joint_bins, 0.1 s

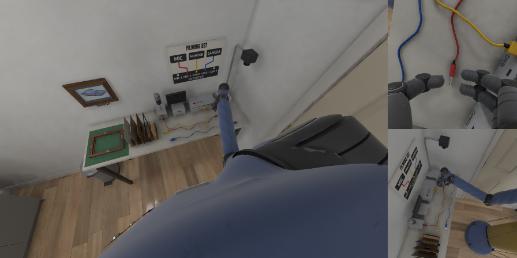R joints 12 11 24 92 14 -107 -46, 669 -592 52, 0 -1 -100, 99 11 0, 28, tips 0 -26 158, 15 25 160, -15 24 160. Torso joints 929. Base. Camera 117 -41 931, 48 -26 -84, -48 -87 0

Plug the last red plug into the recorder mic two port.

128 128 128 128 128 129 128 46 128 128 128 128 128 128 128 128 128 128 128 128 128
